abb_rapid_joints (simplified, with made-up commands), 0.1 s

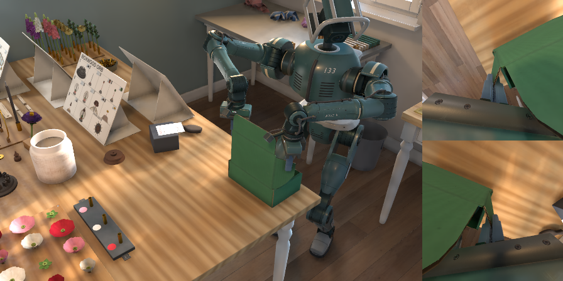R joints 116 30 -112 91 -68 81 -147, 492 -135 185, 2 0 -100, 38 -93 1, 2. L joints 107 23 -103 71 106 -88 -6, 557 129 187, 2 0 -100, -79 -61 -1, 2. Torso joints 297. Base. Camera 1647 609 1109, -66 -49 -57, -60 80 0
T_ROB_R: MoveAbsJ [116.3,30.0,-112.4,90.9,-68.1,81.3,-147.3], v10, fine, tool0;
T_ROB_R: g_MoveTo 2.3;
T_ROB_L: MoveAbsJ [107.0,23.0,-103.2,71.0,106.2,-88.4,-6.4], v10, fine, tool0;
T_ROB_L: g_MoveTo 2.4;
Set_torso [297.4];
Set_base [0.0,0.0,0.0];

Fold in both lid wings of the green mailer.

T_ROB_R: MoveAbsJ [118.0,28.8,-114.3,93.0,-67.6,78.6,-136.7], v100, fine, tool0;
T_ROB_R: g_MoveTo 0.0;
T_ROB_L: MoveAbsJ [108.4,24.4,-104.6,75.7,106.6,-85.6,5.4], v200, fine, tool0;
T_ROB_L: g_MoveTo 1.2;
Set_base [0.1,0.2,0.0];
